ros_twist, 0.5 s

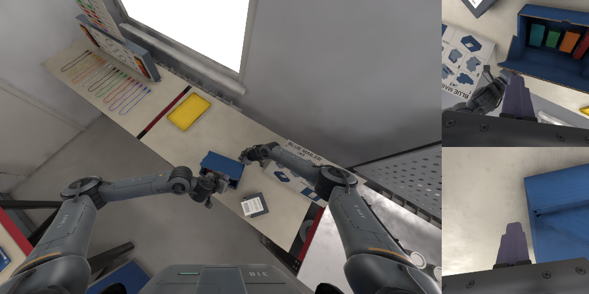R 497 -131 79, 15 35 -92, -92 40 0, 0. L 332 -26 294, 32 -47 -82, 51 82 -27, 0. Base. Head 0 69. Camera 216 0 1004, 36 0 -93, 0 -100 0

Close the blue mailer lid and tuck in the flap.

right_twist: {linear: {x: -0.004, y: 0.068, z: -0.014}, angular: {x: 0.03, y: -0.01, z: 0.03}}
right_gripper: {position: 0.000}
left_twist: {linear: {x: 0.000, y: 0.000, z: 0.000}, angular: {x: 0.00, y: 0.00, z: 0.00}}
left_gripper: {position: 0.000}
cmd_vel: {linear: {x: 0.000, y: 0.000}, angular: {z: 0.000}}
head: {pan: 0.00, tilt: 0.00}
